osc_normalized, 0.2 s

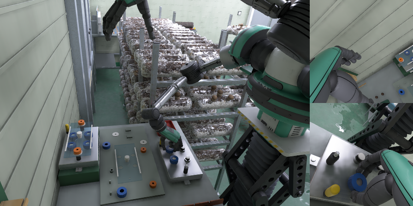R 324 -191 56, 0 1 -100, -98 22 0, 35, tips 15 20 124, 24 70 125, 6 68 125, -10 40 66, -22 39 60. L 533 -50 605, 0 0 -100, -100 0 0, 96, tips 15 12 123, 21 -106 124, 4 -106 125, -13 -107 122, -28 -104 102. Base. Camera 603 526 720, -22 -85 -48, -97 22 6

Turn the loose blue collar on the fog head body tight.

[0.000, 0.006, -0.001, -0.002, -0.001, -0.656, 0.64, 0.004, 0.067, -0.006, -0.006, -0.049, -0.006, 0.000, -0.013, -0.004, 0.000, 0.000, -0.018, 0.002, 0.001, -0.014, 0.000, 0.000, 0.000, 0.000, 0.000, 0.000, -1.00, 0.000, 0.000, 0.000, 0.000, 0.000, 0.000, 0.000, 0.000, 0.000, 0.000, 0.000, 0.000, 0.000, 0.000, 0.000, 0.000, 0.000, 0.000]
